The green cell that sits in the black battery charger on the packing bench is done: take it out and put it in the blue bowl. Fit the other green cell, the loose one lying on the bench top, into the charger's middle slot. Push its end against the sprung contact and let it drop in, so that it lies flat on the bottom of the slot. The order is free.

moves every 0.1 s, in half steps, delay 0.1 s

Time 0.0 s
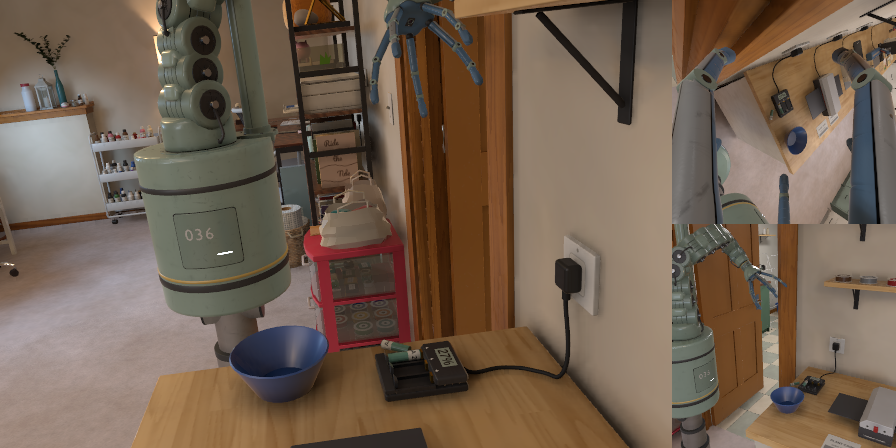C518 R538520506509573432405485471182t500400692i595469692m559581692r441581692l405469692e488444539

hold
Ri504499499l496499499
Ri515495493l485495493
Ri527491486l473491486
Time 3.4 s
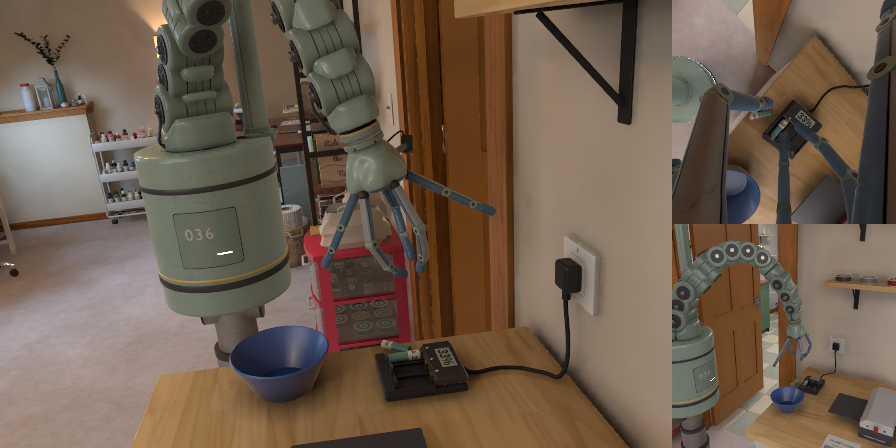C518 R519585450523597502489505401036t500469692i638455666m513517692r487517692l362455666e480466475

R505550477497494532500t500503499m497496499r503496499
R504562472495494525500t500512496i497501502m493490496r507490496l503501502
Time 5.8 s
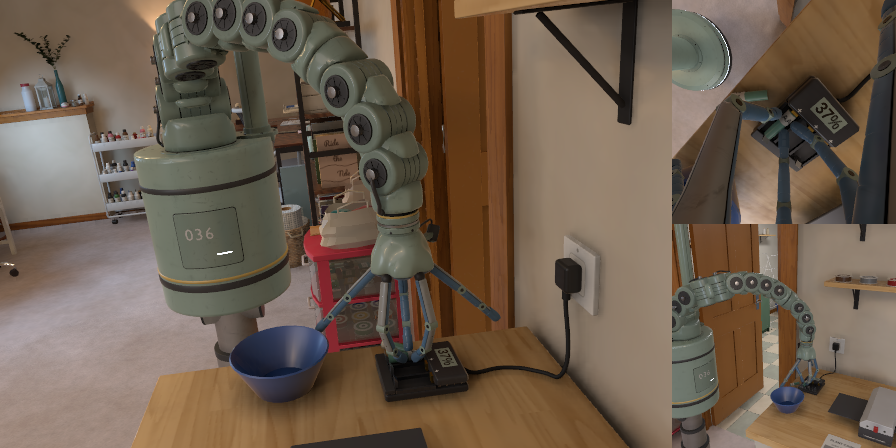C518 R515615438500600500493500400017t500486691i638455665m509512691r491512691l362455665e488498463

hold
Rm497496500r500501500
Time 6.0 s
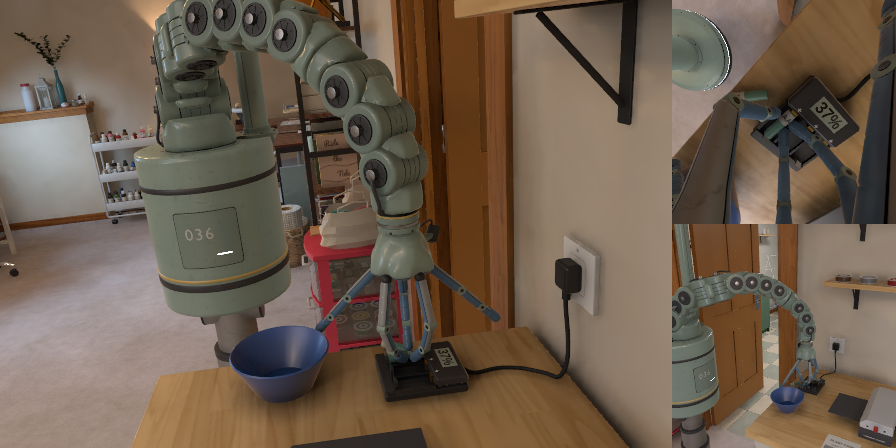C518 R515615438500600500493500400016t500482691i638455665m507509691r492511692l362455665e488499463

Rm497496500
Rt500501500m500499500r501499500
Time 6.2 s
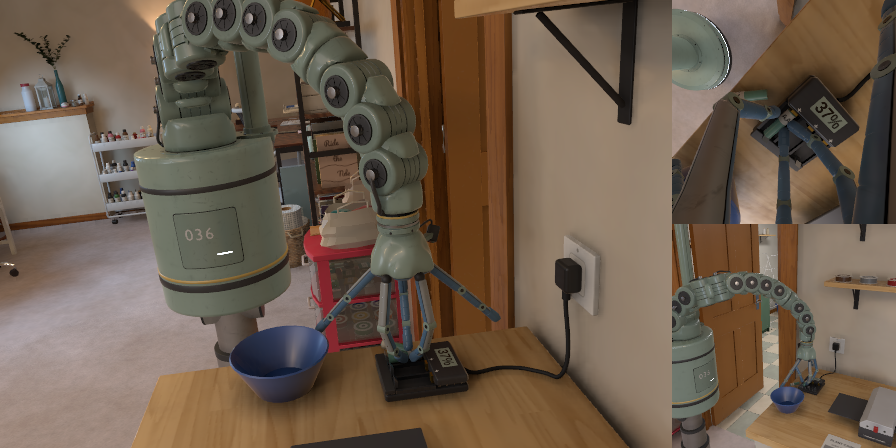C518 R515615438500600500493500400015t500482692i638455665m506508692r492511691l362455665e488498463

Rt500508497i498501501m497495497r505493498l502501501
Ri496501503l504501503
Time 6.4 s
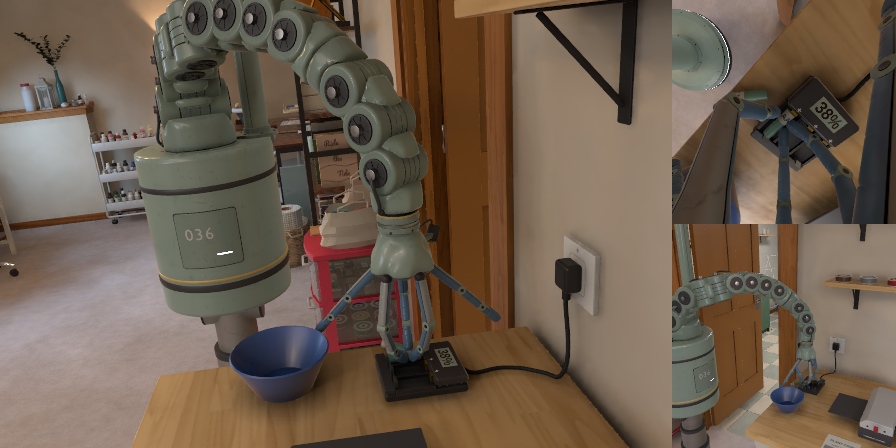C518 R515615438500600500493500400015t500483692i638455666m506508692r492511692l362455666e488498463

Rt500507498i494502506m496495498l506502506
Ri494502505m497496498r503496498l506502505
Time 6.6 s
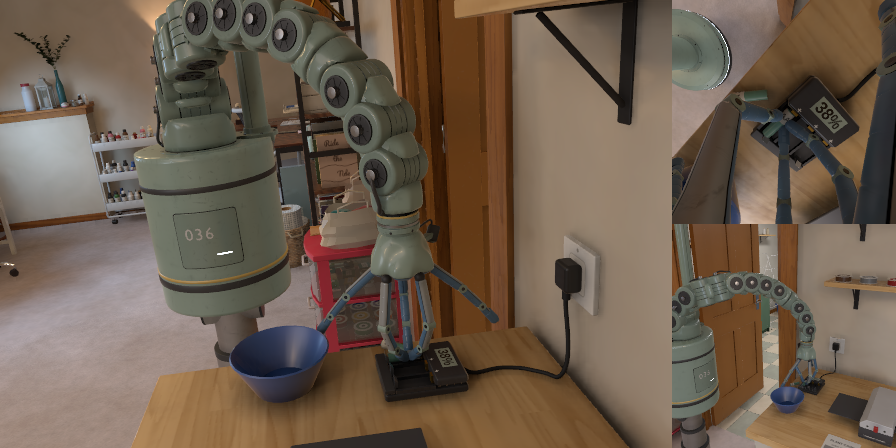C518 R515615438500600500493500400008t500487690i635456668m505506690r494508691l365456668e488498463

Rt500505499i492503507m496495498r504495498l508503507
Rt500506498m495494497r505493497
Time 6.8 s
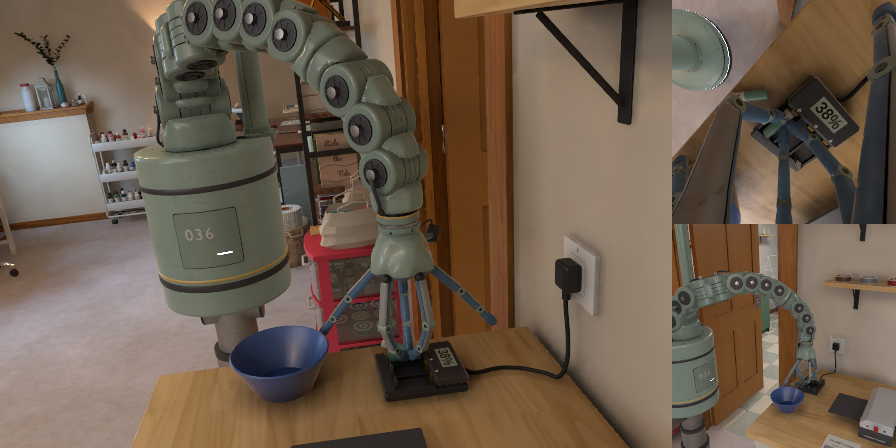C518 R515615438500600500493500400007t500488690i631458672m504506691r494508691l369457672e488498463

Rt500508497i492503506m495493497r506492497l508503506
Rt500509497m494491496r506491496l507502505
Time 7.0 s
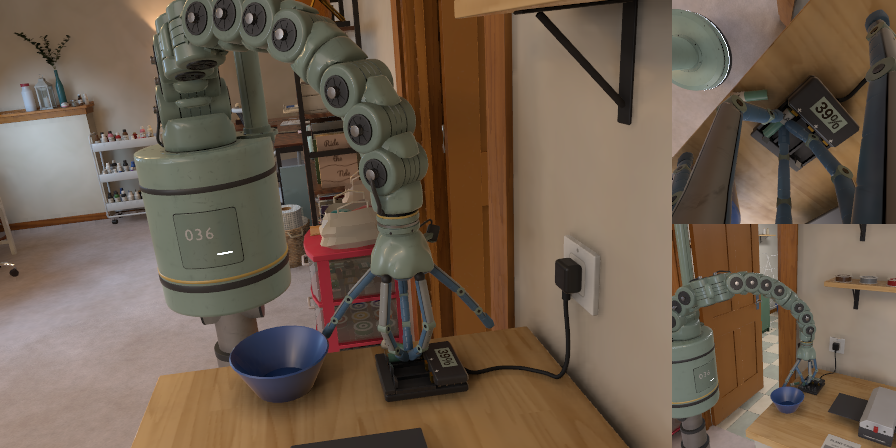C518 R515615438500600500493500400007t500488690i627459675m504506691r494508691l373459675e488498463

Rt500510496i494502504m493491495r507491495l506502504
Rt500511496i494502504m492489495r508489495l506502504
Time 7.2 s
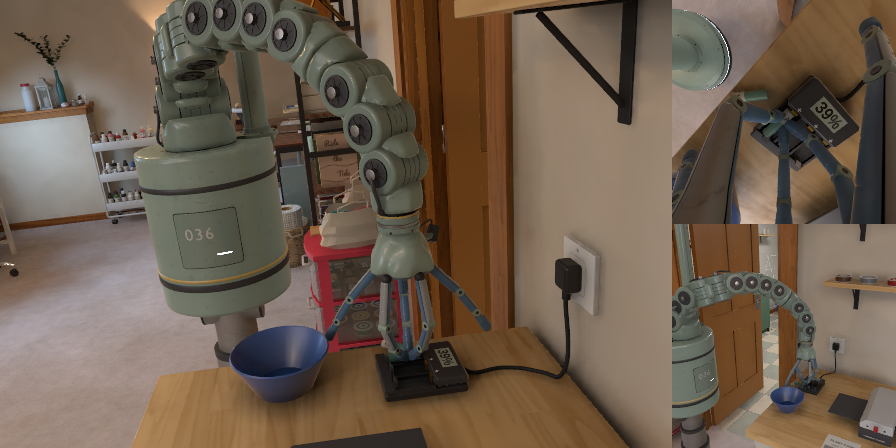C518 R515615438500600500493500400006t500488690i623460678m504506691r494508691l377460678e488498463

Rt500512495i493502504m492489494r508489494l506502504
Rt500513495i493502504m491488494r509488494l506502504
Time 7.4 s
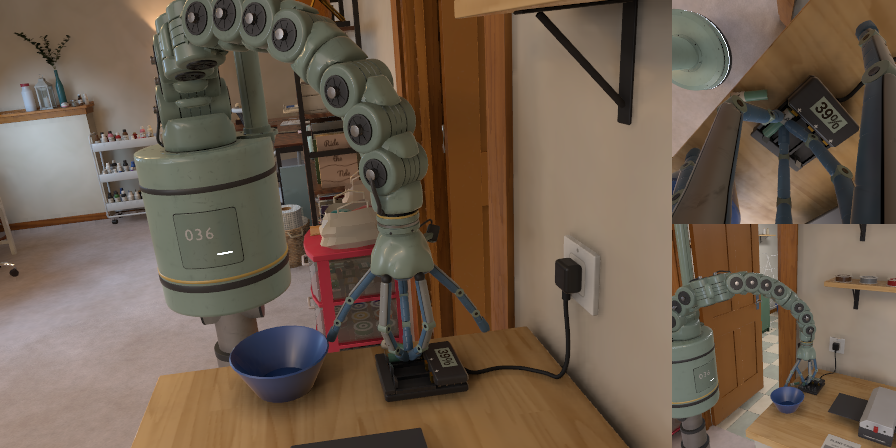C518 R515615438500600500493500400006t500489690i619461681m504506691r495508691l381461681e488498463

Rt500514494i495502503m490487493r510487493l505502503
Rt500515493i495502503m490486492r510486492l505501502
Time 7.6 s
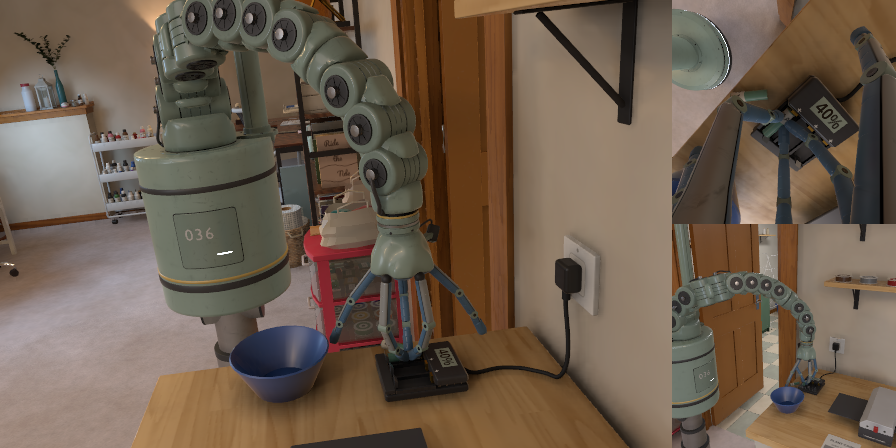C518 R515615438500600500493500400006t500489690i615463683m504506691r495508691l385463683e488498463

R500498500500500498500t500516493i495502503m489485492r511486492l504501502
R498498502501500496500t500517492i495502503m489485491r511485491l505502502
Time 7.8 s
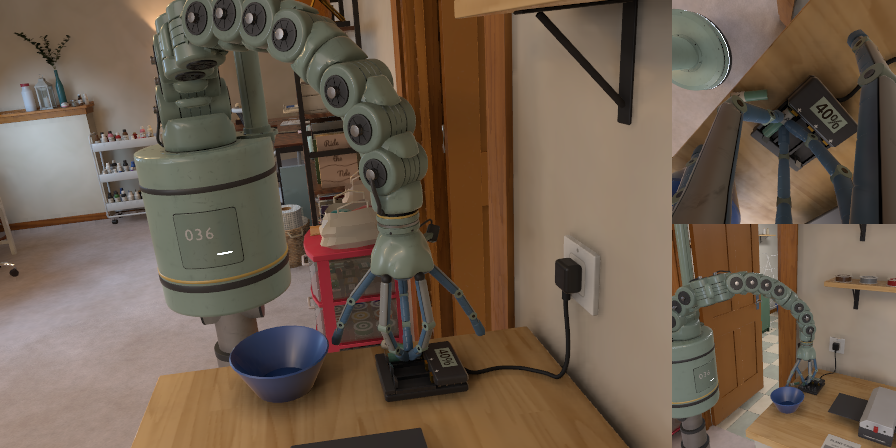C518 R515615438501600500493500400005t500489690i612464685m504506691r495507691l388464685e488498463

R498498500499500494500t500518492i495502502m488484490r512484491l505502503
R498498502502500492500i495502502m488483490r512484491l506502503
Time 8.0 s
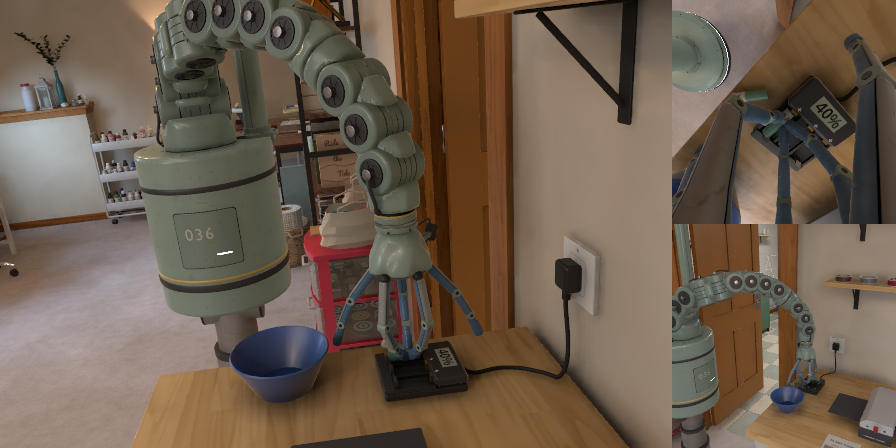C518 R514615438503600500493500400005t500489689i609465687m504506691r495507691l391465686e487498463

R498496500503500488500
R496494501501500484500
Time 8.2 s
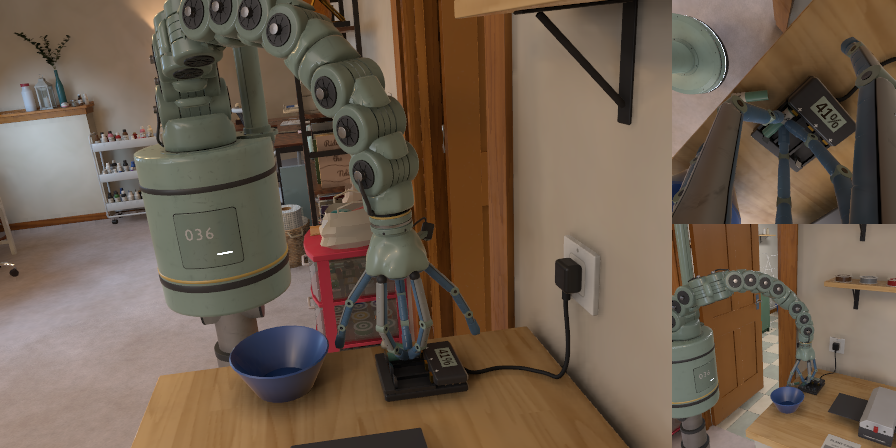C518 R514615438505600500493501400005t500490689i606466688m504506691r495507691l393465687e486497464

R494492499502500482500i498501501r512484490l502501501
R495488497501500484500
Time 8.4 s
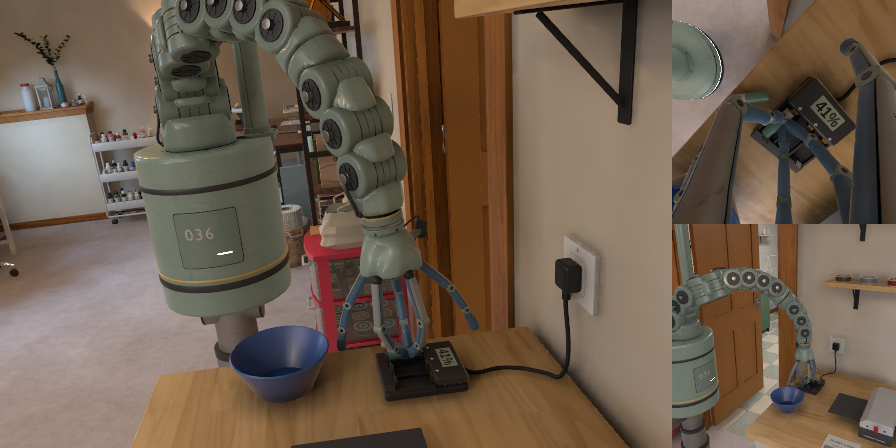C518 R514614439513599501493502400005t500489690i605466688m504506691r495507691l395466688e484495463

R497486497500500490500
R498480500501500494500
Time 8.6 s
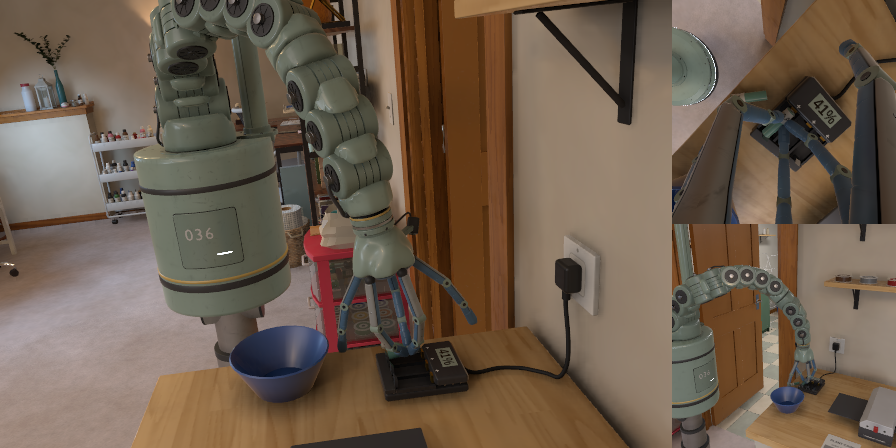C518 R514613438518598501493502400005t500489690i603466689m504506691r495507691l396466689e481494463

R500468500
R500456498m487483489r513485490
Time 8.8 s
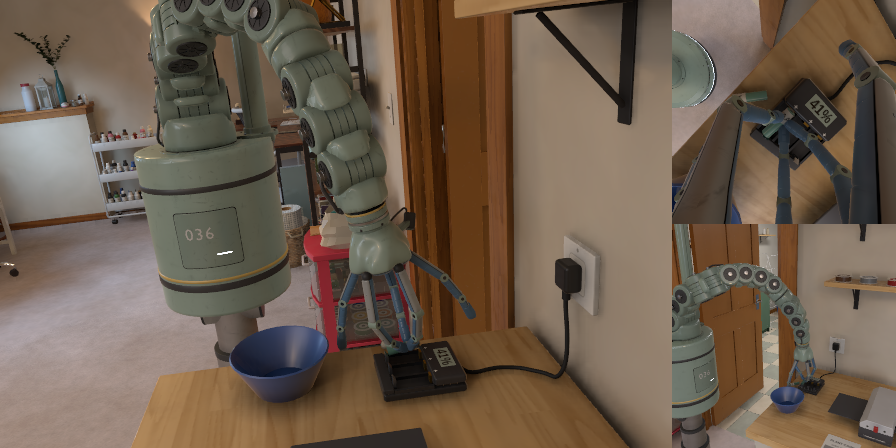C518 R514610439520598502493503400005t500489690i603467689m504506691r495507691l397466689e480492463

R498446500500502502500m487483489r513485490l501500500
R487436501501506504500m487483489r513485490
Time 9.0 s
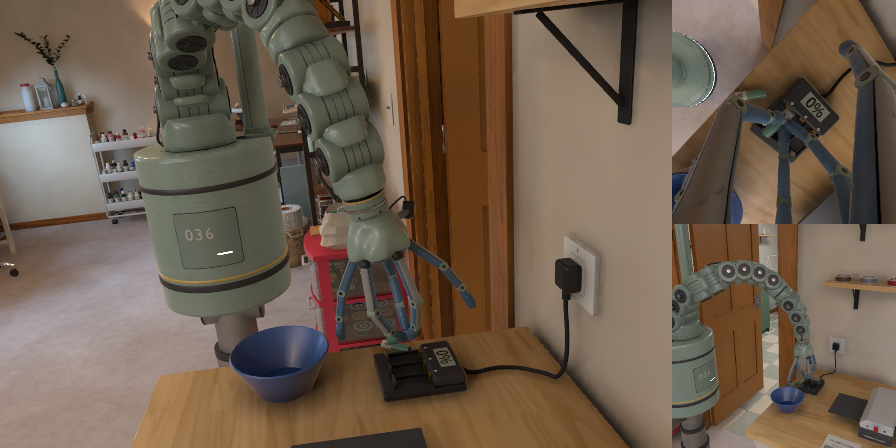C518 R514605438520598501493503400005t500489690i603467689m504506691r495507691l397466689e480488465

R473426500503512507500m487483489r513485490
R453428500504518509500m487483489r513485490
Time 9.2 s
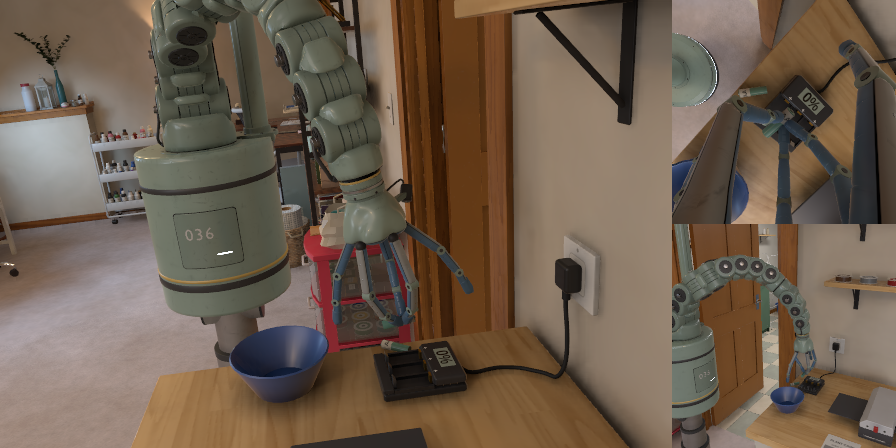C518 R512598438519598501490503401005t500489690i603467689m504506691r495507691l398467689e480482467

R433442498504522511500m487483489r513485490
R417462494503524513500t500517493m487483489r513485491
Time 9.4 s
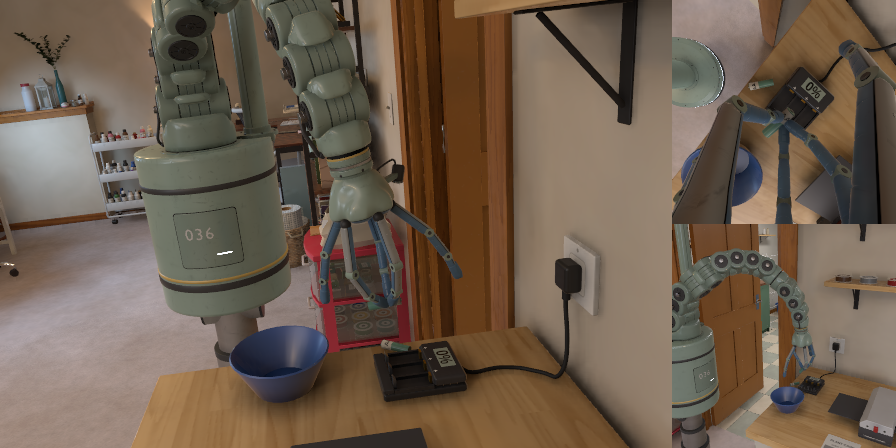C518 R507590438516599500483503402005t500489690i603467689m504506691r495507691l398467689e479475469

R409482497505524515500m487483489r513485491
R402500497503524515500m486483489r513485491
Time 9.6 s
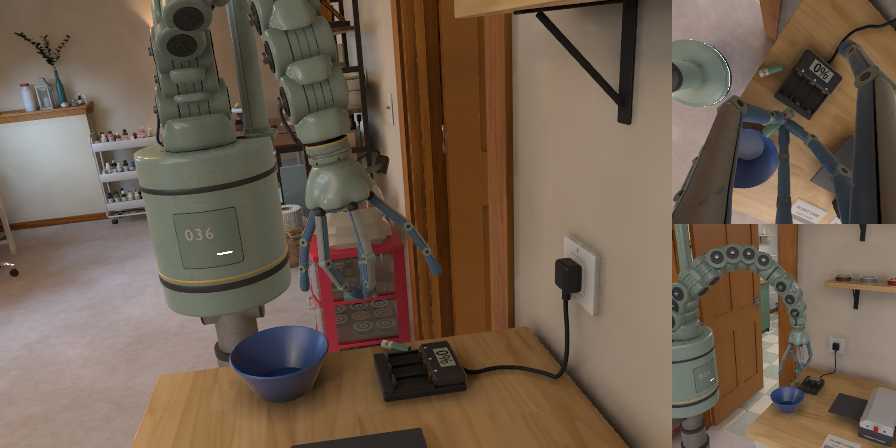C518 R497587437513599500474503404005t500489690i603467689m504506691r495507691l398467689e476470471

R403512495503524515500r513485491
R411524497501524513500m486483489r513485491
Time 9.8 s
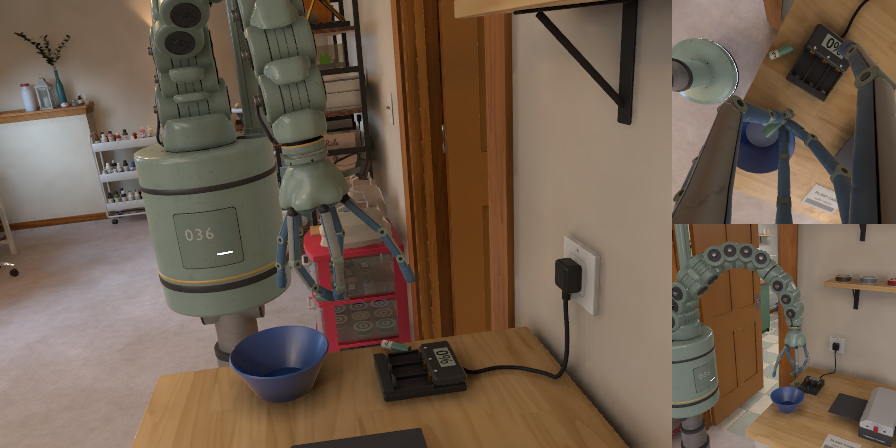C518 R487587437508600500465503406005t500489690i603467689m504505691r495507691l398467689e473469471

R423532498501520513500m486483489r513485491
R439536497500514510500m486483489r513485491
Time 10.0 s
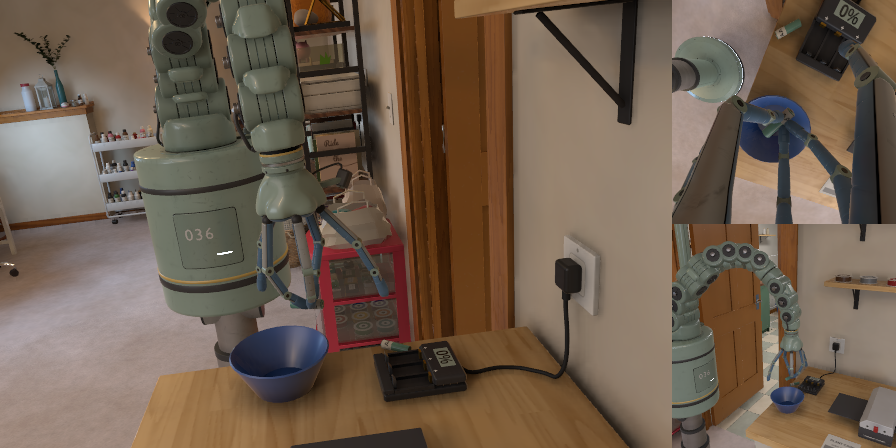C518 R478590437505600500457502410005t500489690i603467689m504505691r495507691l398467689e469469469

R456538497499510506500m486483489r514485491
R467536499499506504500m486483489r514485491
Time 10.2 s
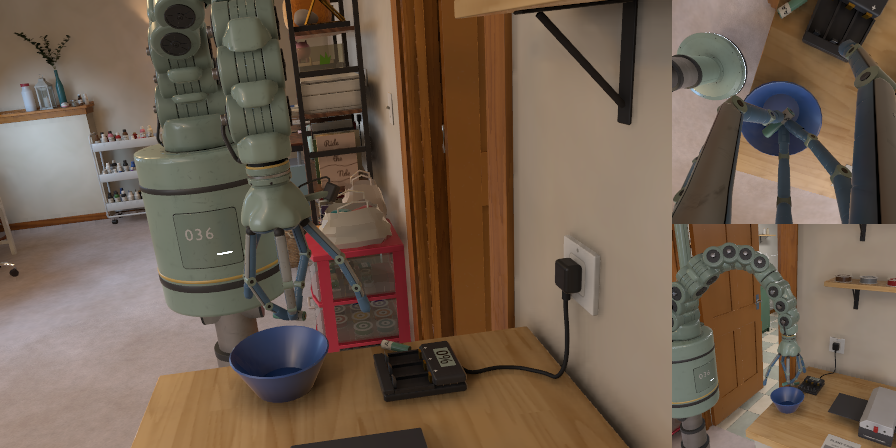C518 R472594437502600500453501412005t500489690i603467689m504505691r495507691l398467689e468471468

R475532501m486483489r514485491
R486522499m486482489r514485491
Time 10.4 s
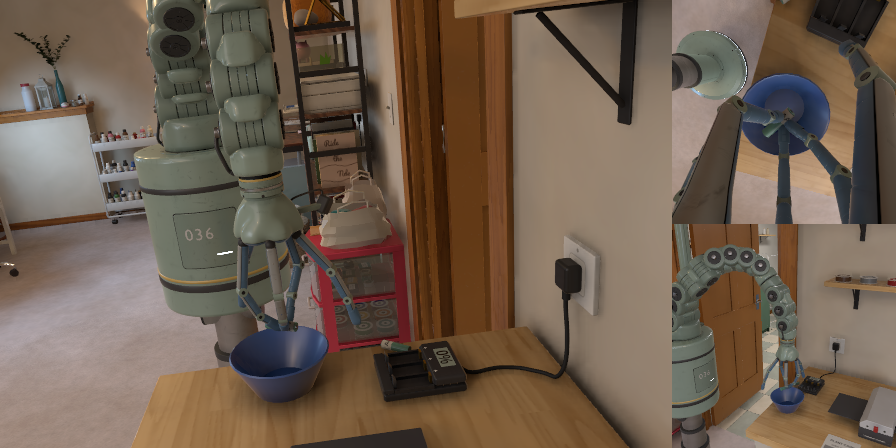C518 R469598437501600500452500412005t500489690i603467689m504506691r495507691l398467689e466474466

R494510499m486482489r514485491
Rm486482488r514485490
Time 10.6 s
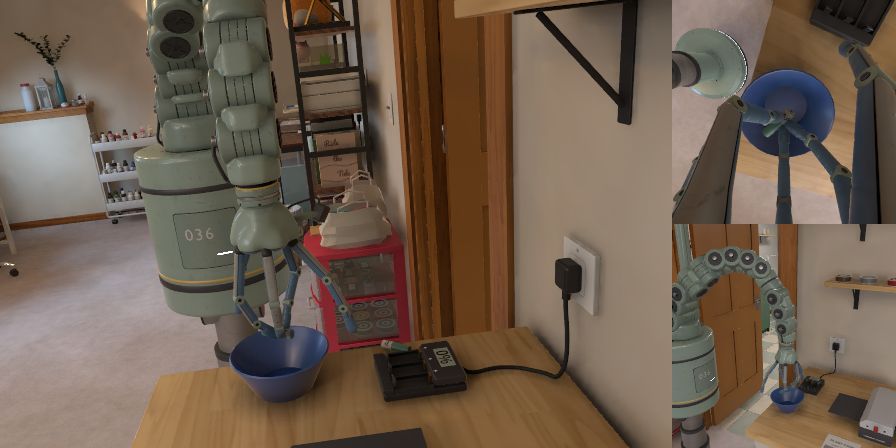C518 R467600437501600500452500412005t500489690i603467689m504505691r495507692l398467689e465476464

R500500502m486482488r514486490
Rm486482488r514486490
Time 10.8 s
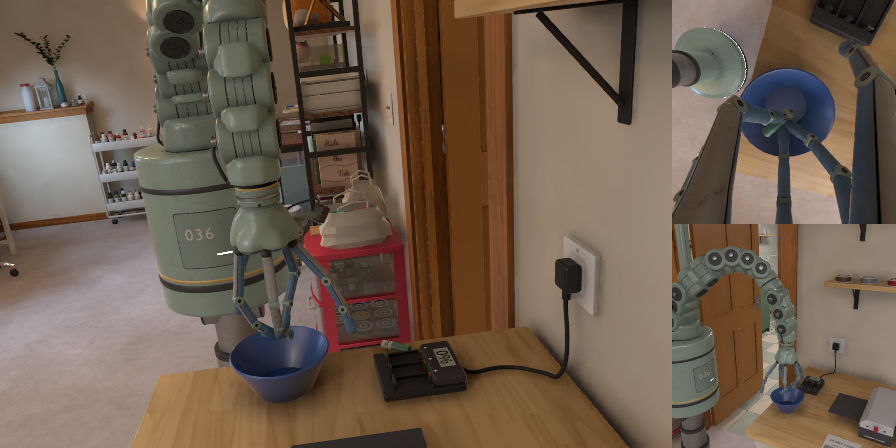C518 R467600437500600500452500412005t500489690i603467689m504505691r495507691l398467689e465476464

R500512500t500517493m486482489r514486491
R498536500502502500500m486482489r514486491
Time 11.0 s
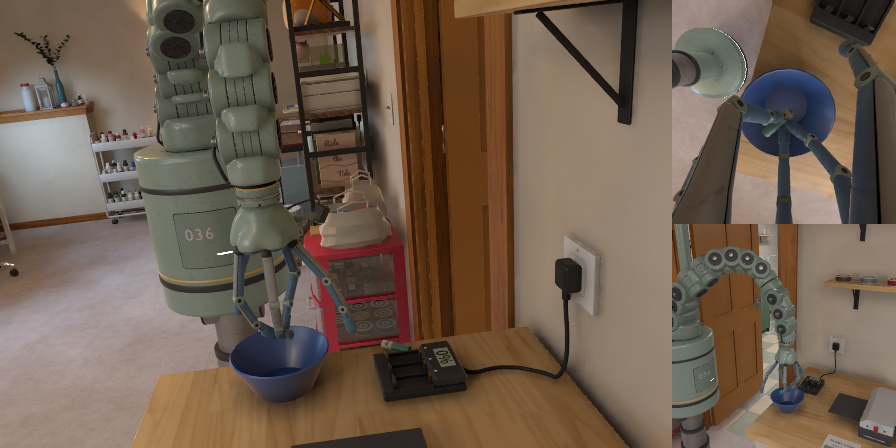C518 R467600437500600500452500412005t500489690i603467689m504505691r495507691l398467689e465476464

R498554500r514486491
R500558502m486482488r514486490
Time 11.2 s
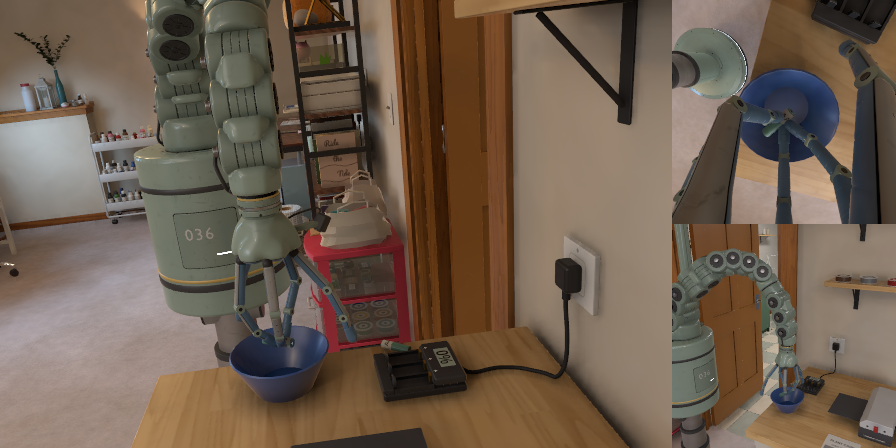C518 R467605437500600501451501413005t500489690i603467689m504505691r495507691l398467689e465479463

R500550500498500500500m486482488r514486490
R500538498m486482488r514486490
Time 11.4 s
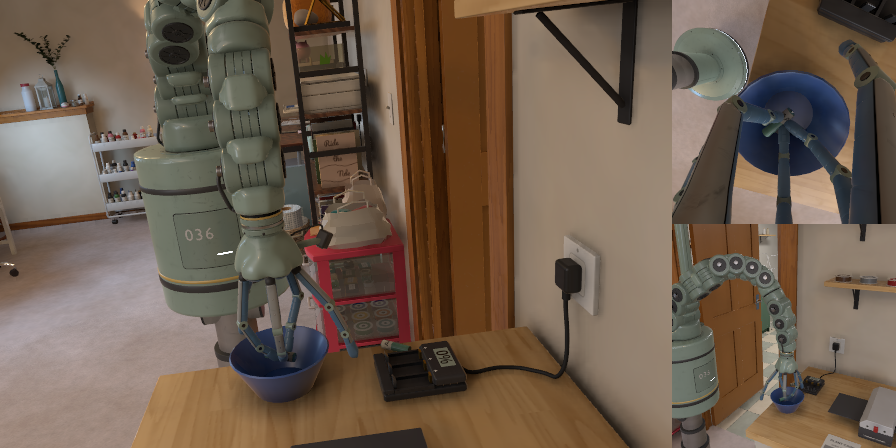C518 R467611437500600501451501413005t500489690i603467689m504505691r495507691l398467689e465484461

R500528500r514486491
R500520500r514486491
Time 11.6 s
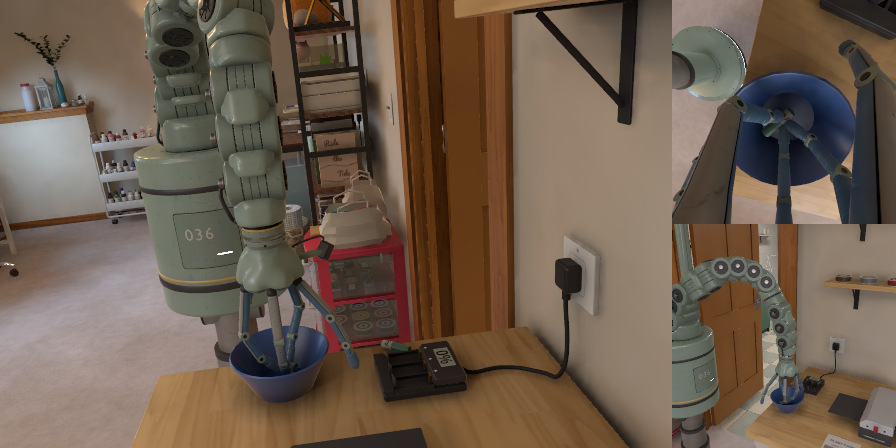C518 R467615437500600501451500413005t500489690i603467689m504505691r495507691l398467689e465488459

R500512498m486482488r514486490
Rm486482488r514486490
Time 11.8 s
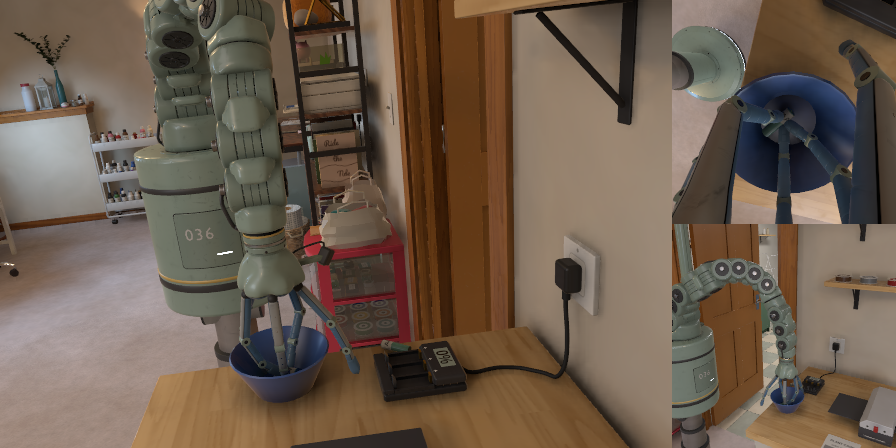C518 R467617437500600501451500413005t500489690i603467689m504505691r495507691l398467689e465490459

Rr514486490
Rr514486490
R500500500t500517493r514486490
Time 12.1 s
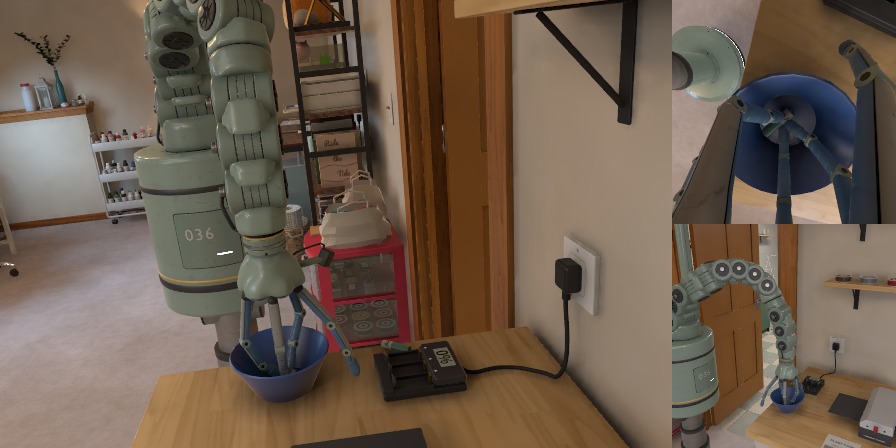C518 R467617437500600500451500413005t500489690i603467689m504505691r495507691l398467689e465490459

Rt500508497m493491495r507493496
R500498500t500501500m500500501r500500501
Rt500499500m501501500r499501500
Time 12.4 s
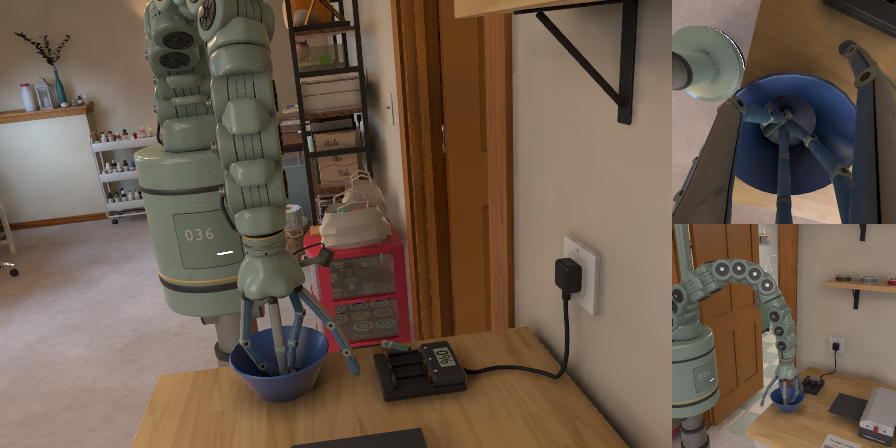C518 R467617437500600500451500413005t500489690i603467689m504505691r495507691l398467689e465490459

Rt500499500m501501500r499501500
Rt500498500m501502499r499501499
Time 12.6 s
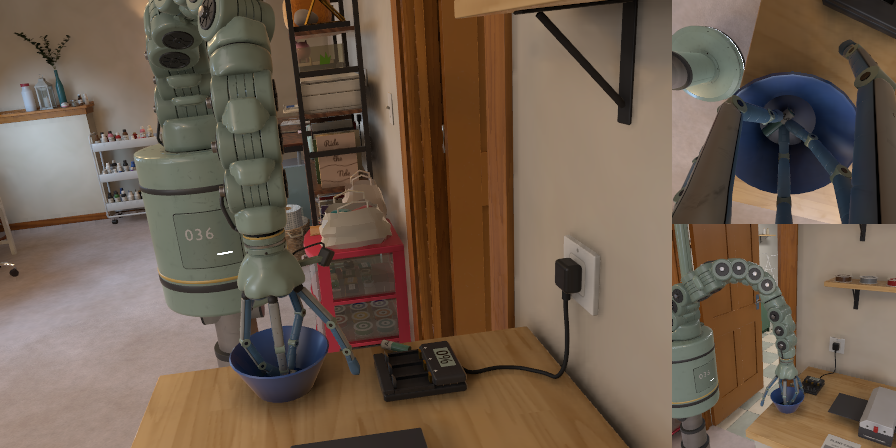C518 R467617437500600500451500413007t500488690i603467689m505506692r494508692l398467689e465490459

Rt500497500m502502500r499502500
Rt500496500i504499498m503504500r497504500l495499498
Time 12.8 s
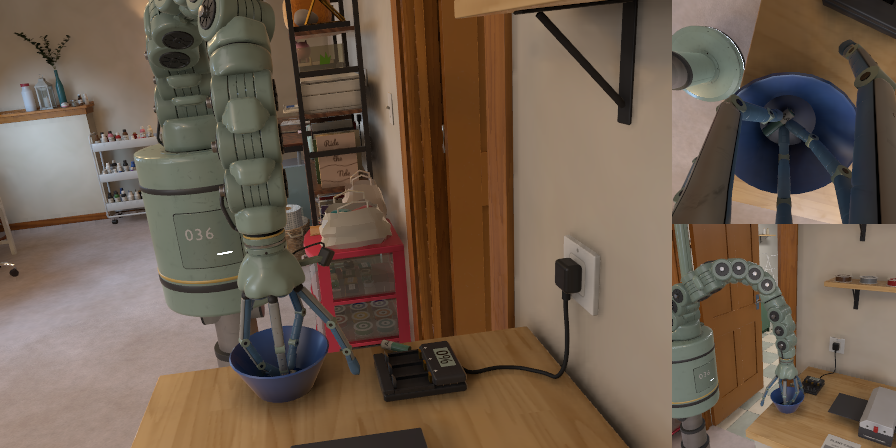C518 R467617437500600500451500413009t500487690i603467689m505507691r494509692l398467689e465490459

R500498500i518494490m504506500r497505500l482494490
R500486500t500499501i520494489l480494489
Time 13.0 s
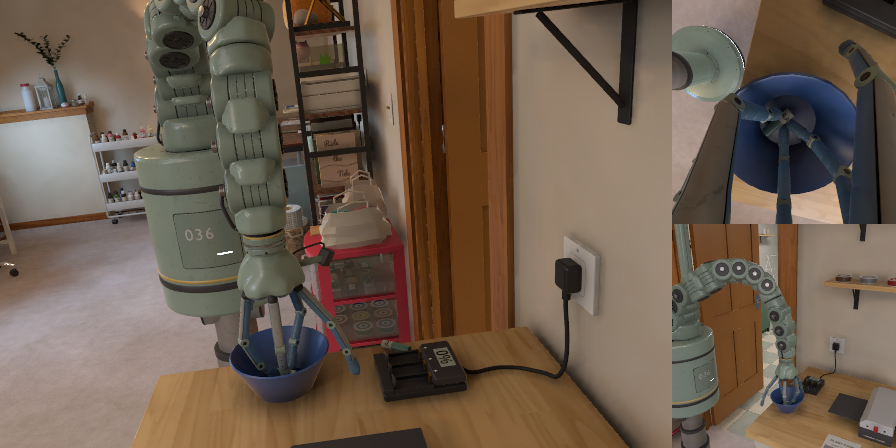C518 R467617437500600500451500413014t500485690i603466688m507509691r493510692l397466689e465490459

R502466500i524492484l481494488
R509442504496500499500t500500501i518494487l484495489
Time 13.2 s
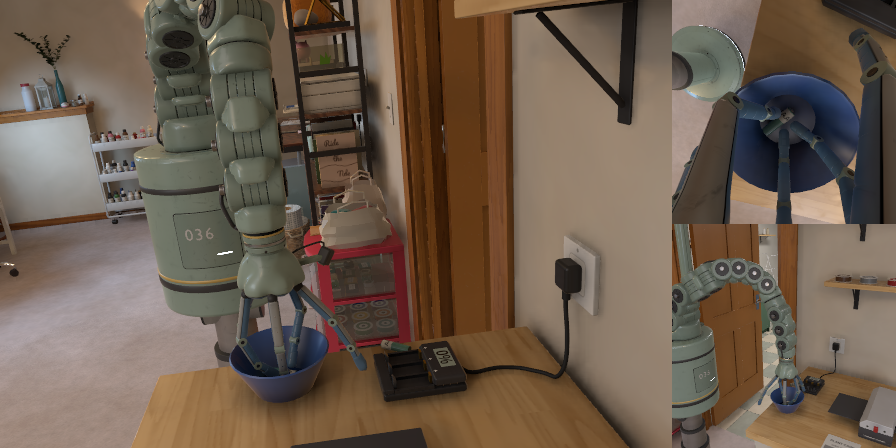C518 R467616437500600500451500413020t500483691i618462681m509513691r490513692l383462681e465489459

R520422511493500496500i513496490l486496489
R528428514485502493500i507498494l490497491
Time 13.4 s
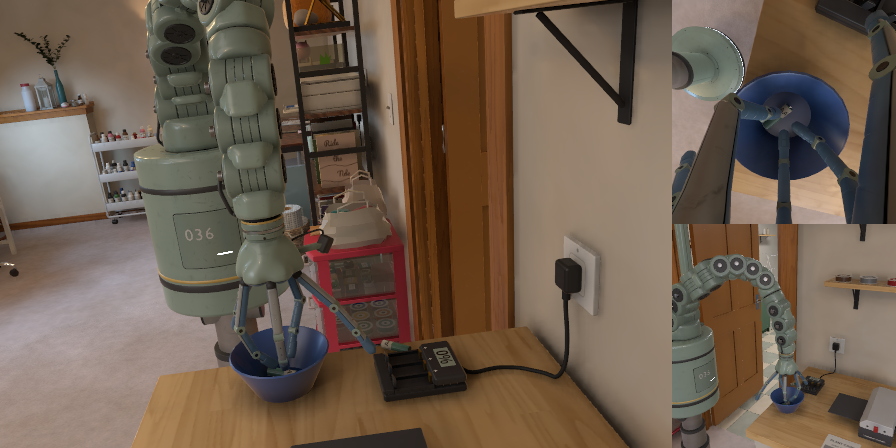C518 R468610437501600498451499413021t500483691i631457672m510514691r490514692l373459675e466484461

R532450515478502489500l494498495
R531470519476502487500
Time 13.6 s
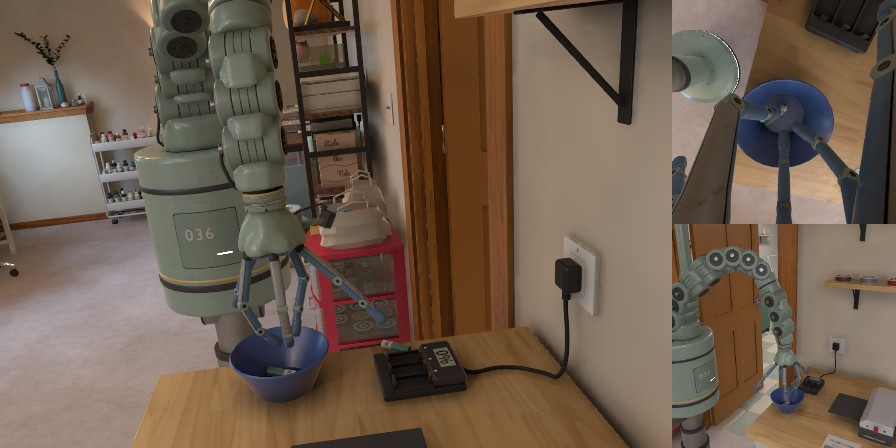C518 R471601437504600493450496413021t500483692i636456667m510514691r490514692l365456668e467476466

R528482520478502489500
R527488518478502489500
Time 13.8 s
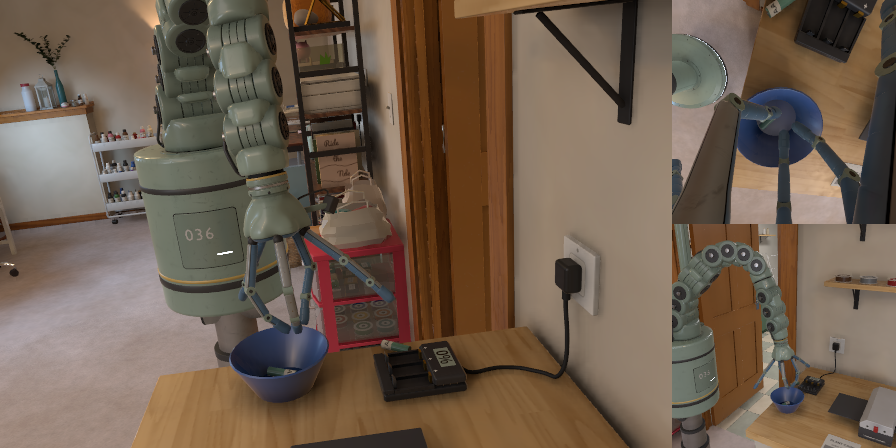C518 R474598438508599486450492414021t500483692i637455666m510514691r490514692l361455665e464471469

R529492518478502487500
R535498526479502483500e443522500
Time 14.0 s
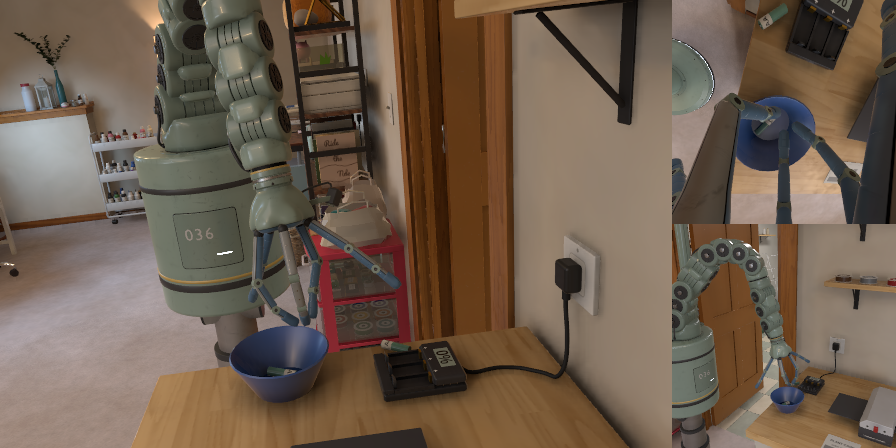C518 R477596439512597477449487415021t500483692i638455666m510514691r490514692l362455666e460470470

R546498522479502481500e457534501
R570498527489502483500
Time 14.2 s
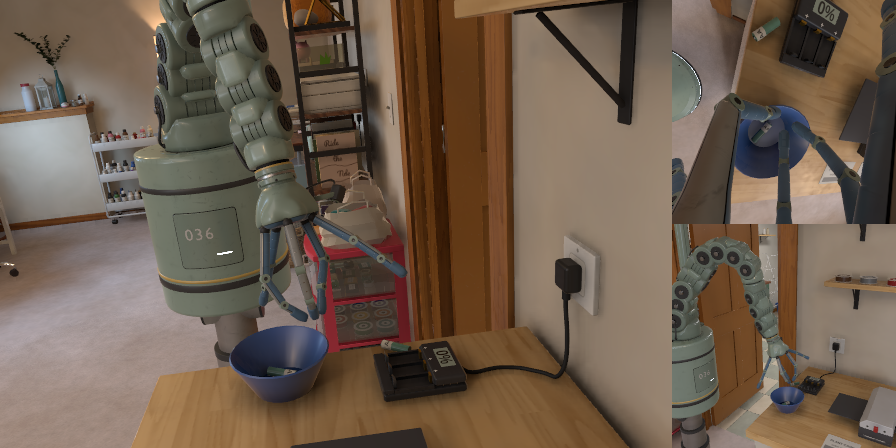C518 R481595441519593468447482417021t500483692i638455666m510514691r490514692l362455666e453472470

R583502530502502490500
R570508525513502499500
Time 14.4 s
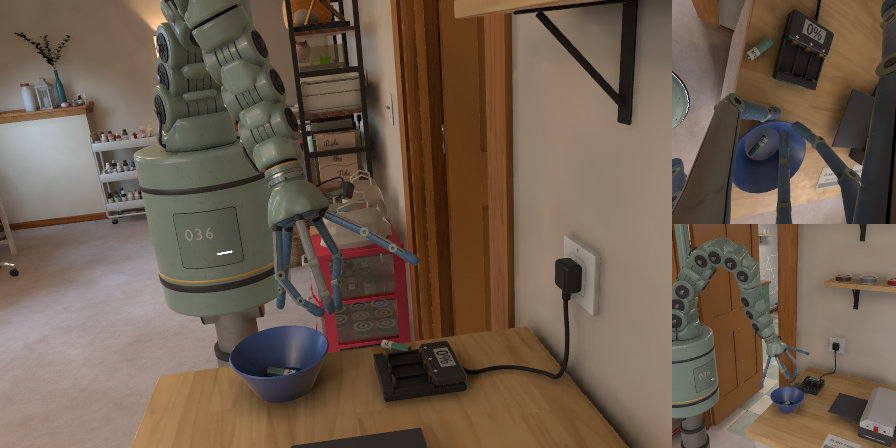C518 R489595444524590463445481419021t500483692i638455666m510514691r490514692l362455666e452475471

R546508514517502506500
R532504505519502508500
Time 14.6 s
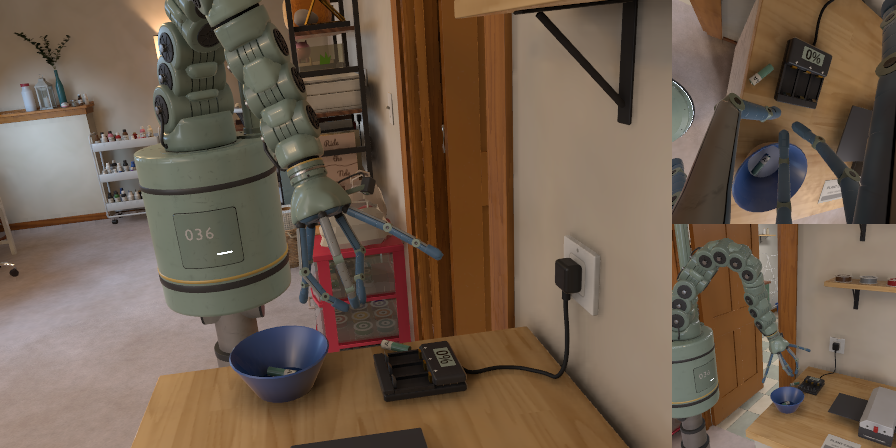C518 R497596447524591467444485418021t500483692i638455666m510514691r490514692l362455666e461474473

R532504505517500508500
R532506505516500510500
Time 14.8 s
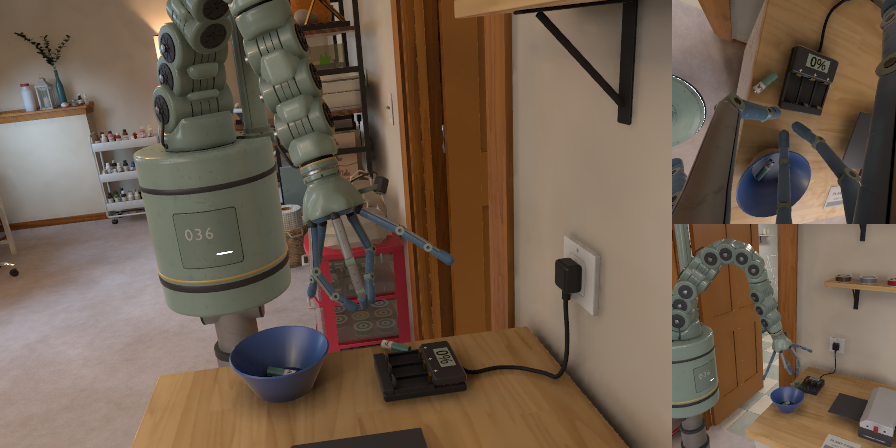C518 R499596447522593471444488418021t500483692i638455666m510514691r490514692l363455666e471472476

R526508504516500510500
R527510506516500510500e548518523
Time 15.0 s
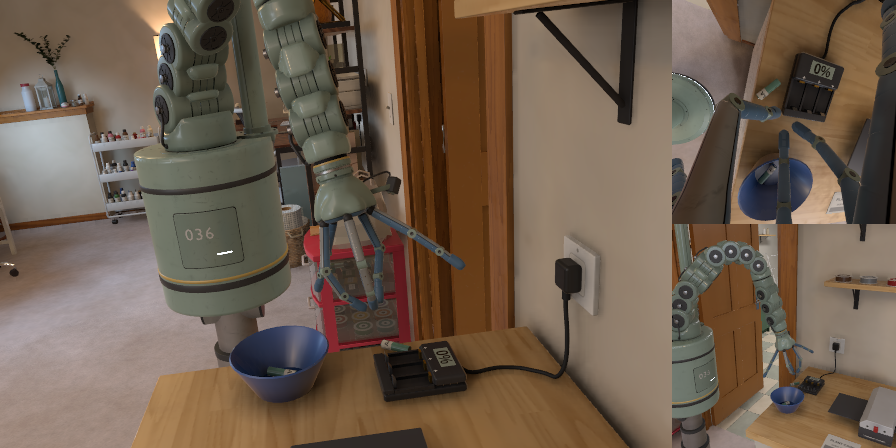C518 R503597448518595477444491418021t500483692i638455666m510514691r490514692l363455666e481472481

R528512504516502510500
R528520504520502512500
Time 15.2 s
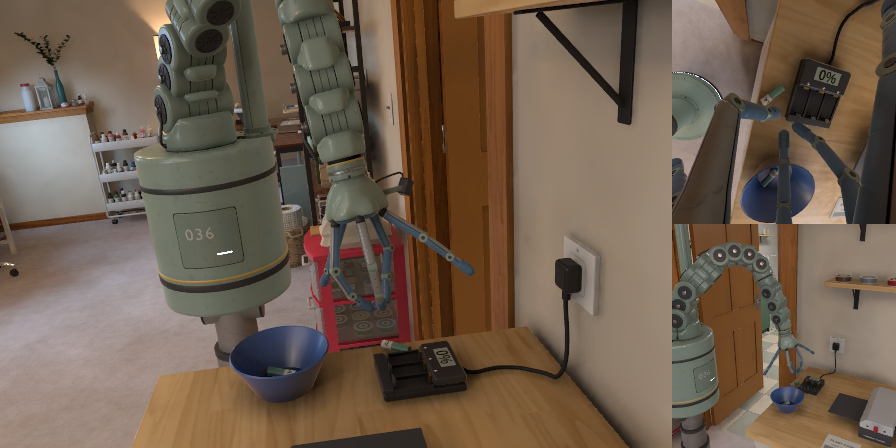C518 R507598450513598483444494417021t500483692i638455666m510514691r490514692l363455666e488474484

R533530507523502515500
R531534507519500514500e508548453
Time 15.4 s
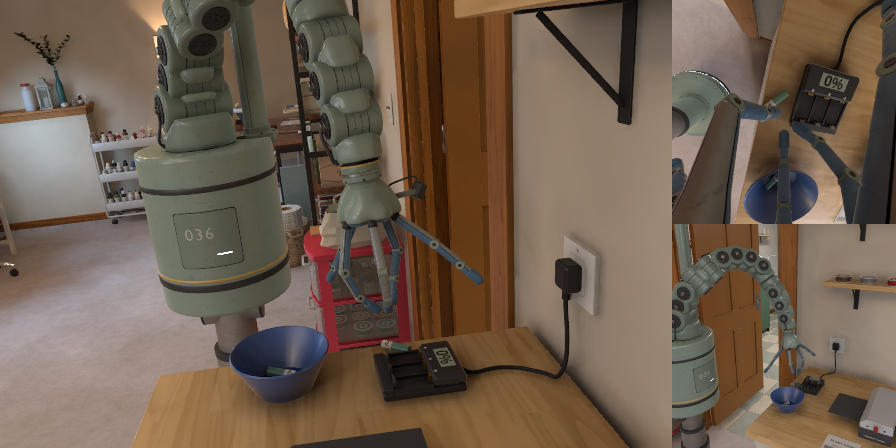C518 R508600450509599488443495418021t500483692i638455666m510514691r490514692l363455666e491479485

R526536504513500507500i501500500
R516526499508502502500
